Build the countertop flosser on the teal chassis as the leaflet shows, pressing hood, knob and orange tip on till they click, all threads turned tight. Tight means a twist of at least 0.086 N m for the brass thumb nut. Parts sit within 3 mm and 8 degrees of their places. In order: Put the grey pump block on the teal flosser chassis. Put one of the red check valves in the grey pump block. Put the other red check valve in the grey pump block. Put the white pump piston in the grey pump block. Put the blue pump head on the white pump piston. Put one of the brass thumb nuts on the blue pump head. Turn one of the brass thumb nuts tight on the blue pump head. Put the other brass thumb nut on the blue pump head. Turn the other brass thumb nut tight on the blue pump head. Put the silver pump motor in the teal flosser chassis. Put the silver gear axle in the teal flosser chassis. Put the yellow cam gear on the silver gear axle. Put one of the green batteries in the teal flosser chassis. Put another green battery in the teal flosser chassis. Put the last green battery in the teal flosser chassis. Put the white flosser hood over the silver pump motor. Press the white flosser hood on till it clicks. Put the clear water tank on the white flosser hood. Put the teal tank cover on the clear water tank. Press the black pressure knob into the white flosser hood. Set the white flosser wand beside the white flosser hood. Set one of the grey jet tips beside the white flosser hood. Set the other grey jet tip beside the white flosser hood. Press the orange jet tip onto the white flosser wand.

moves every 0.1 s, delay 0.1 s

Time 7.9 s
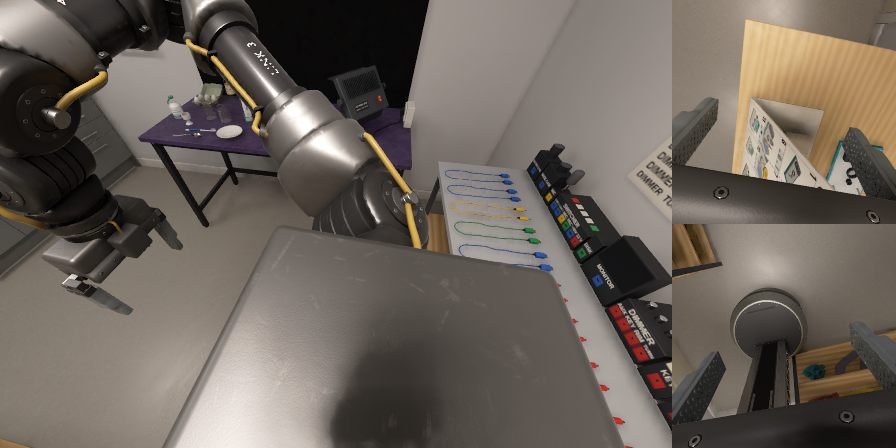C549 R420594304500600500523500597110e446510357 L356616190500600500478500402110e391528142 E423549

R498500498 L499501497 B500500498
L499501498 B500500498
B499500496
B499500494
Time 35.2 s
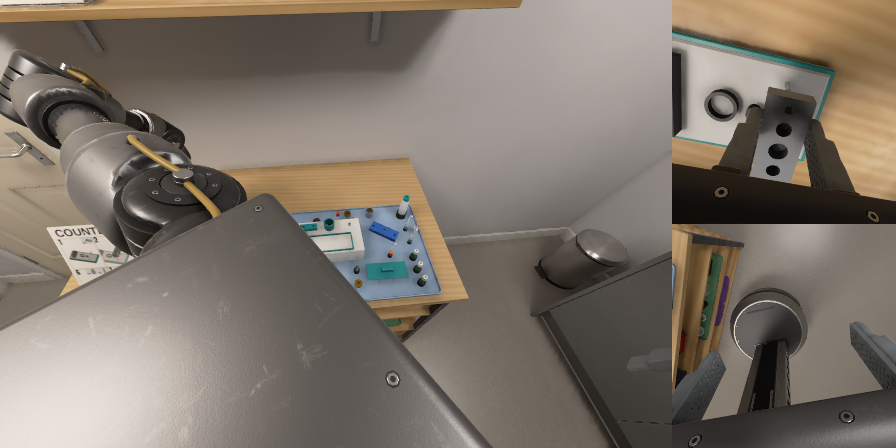C554 R598592250500600500562500421110e623508195 L381668392500600500599500512037e386552349 E552554

L499507500
L500509500
L500508500
L500506500
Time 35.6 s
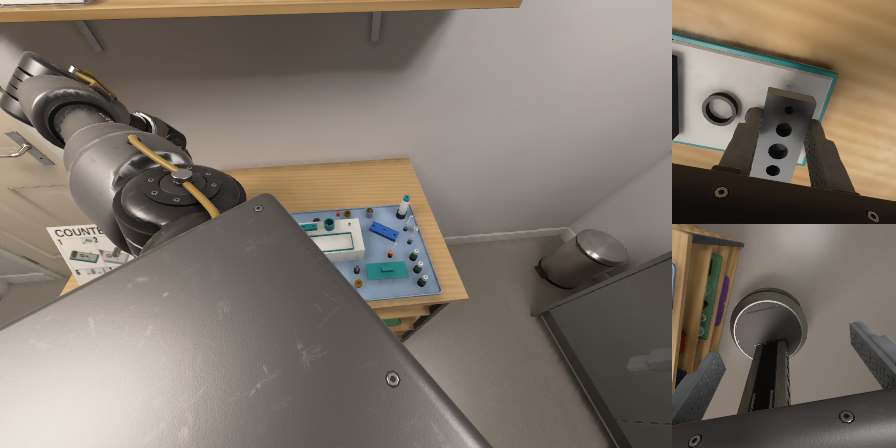C554 R598592250500600500562500421110e623508195 L381671392500600500599500512037e387553350 E552554

hold
hold
hold
L500505499
L500512499
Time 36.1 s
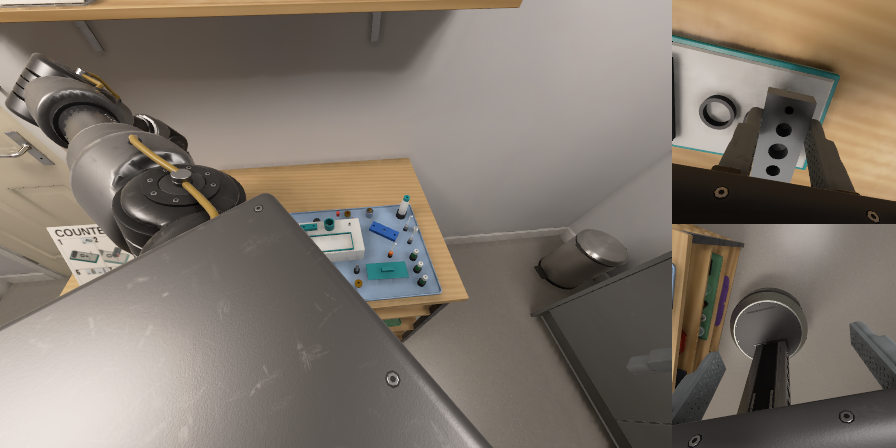C554 R598592250500600500562500421110e623508195 L381672392500600500599500512037e388554351 E552554

L500518500e514506515
L500519500e517507518
L500524500e518510519
L500526500e516511516
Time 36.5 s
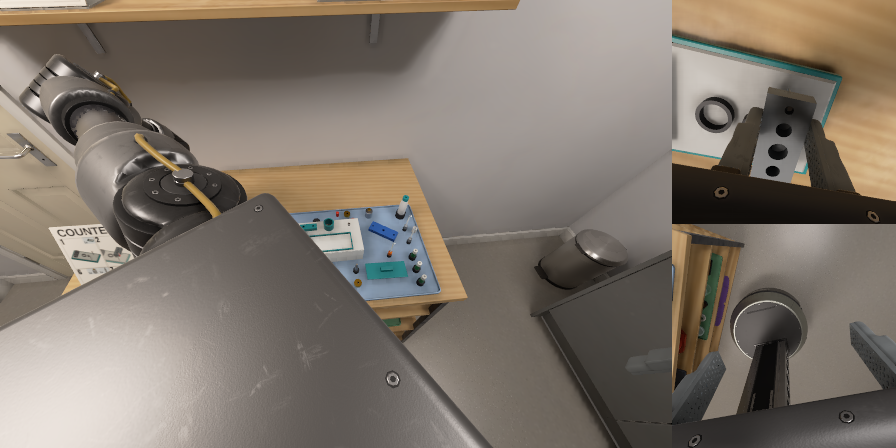C554 R598593250500600501562500421110e622508197 L380675394500600501599500512038e390556356 E552554

hold
hold
hold
L500500500
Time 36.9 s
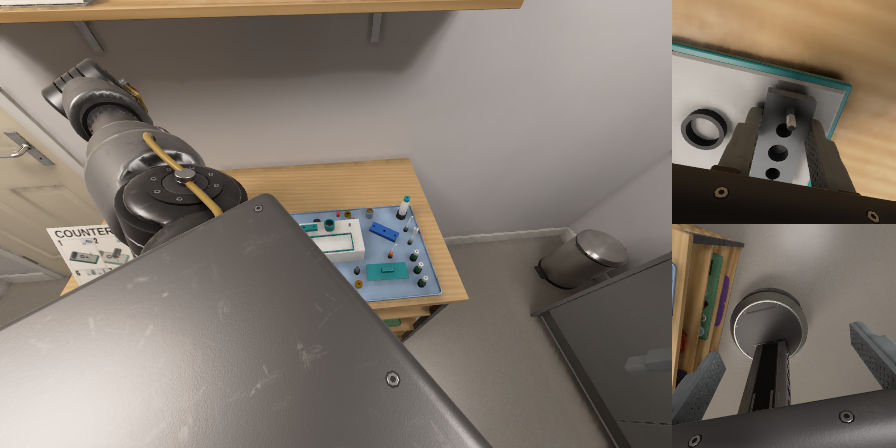C554 R599592250500600500562500421110e623508194 L382681391501600500599499512038e395558357 E552554

hold
hold
hold
hold
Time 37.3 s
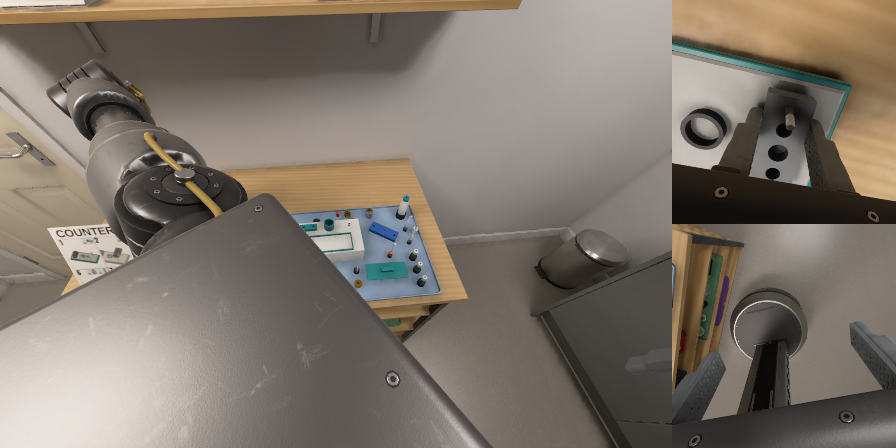C554 R598592250500600500562500421110e623508195 L381681392500600500599500512037e395558358 E552554

L500500500500500500512
hold
hold
hold
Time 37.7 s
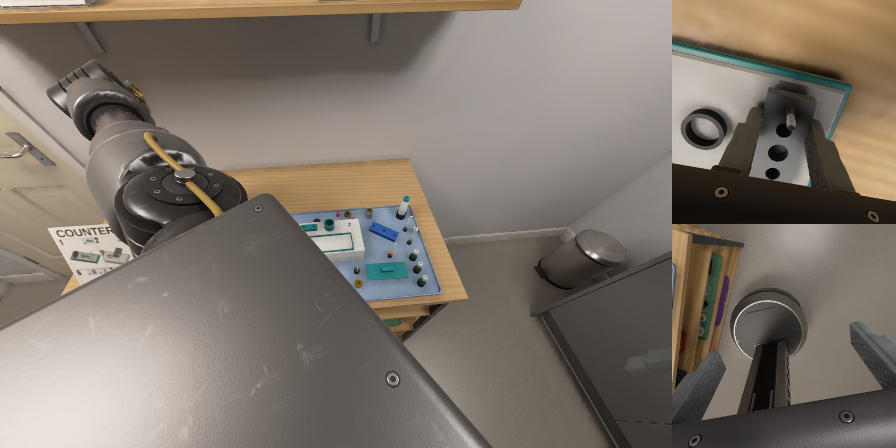C554 R598592250500600500562500421110e623508195 L381682392500600500599500512043e395558358 E552554

L500498500
L500489499
Re500500499 L500477499e487485487
L502465499
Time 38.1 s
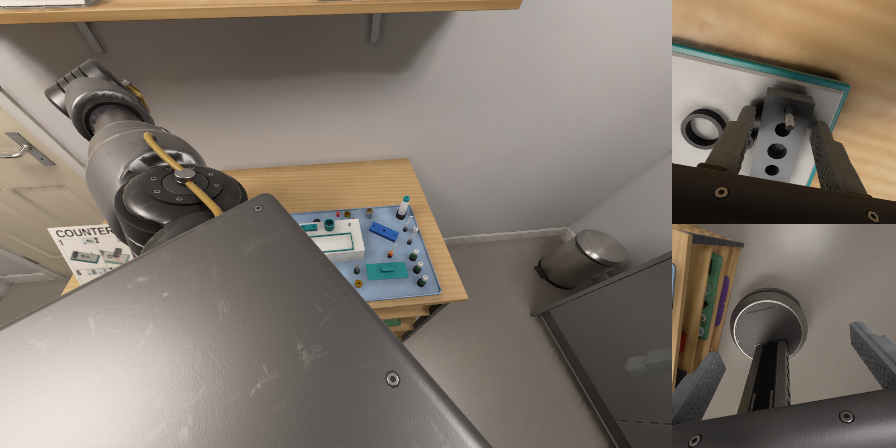C554 R598592250500600500562500421110e623508195 L381680392500600500599500512049e394558357 E552554

L504459500500500500474
L512459501500499500500
L519465501500497500500
L529475501499493500500
